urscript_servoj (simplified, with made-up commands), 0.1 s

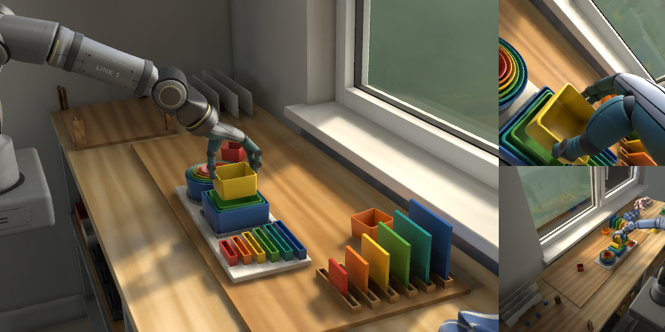R joints 81 43 59 98 -31 25 -13, 511 -245 135, 3 0 -100, 100 -6 3, 69, tips 14 1 104, 17 82 105, 3 82 105. Torso joints 537. Base. Camera 114 -1362 651, 33 86 -39, 92 -38 -4
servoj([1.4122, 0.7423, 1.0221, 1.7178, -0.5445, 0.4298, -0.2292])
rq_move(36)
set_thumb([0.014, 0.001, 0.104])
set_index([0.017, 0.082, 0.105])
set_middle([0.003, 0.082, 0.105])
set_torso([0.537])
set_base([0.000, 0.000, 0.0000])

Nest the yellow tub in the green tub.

servoj([1.4041, 0.7514, 1.0163, 1.7070, -0.5452, 0.4392, -0.2301])
rq_move(82)
set_thumb([0.014, 0.014, 0.105])
set_index([0.018, 0.074, 0.106])
set_middle([0.003, 0.077, 0.105])
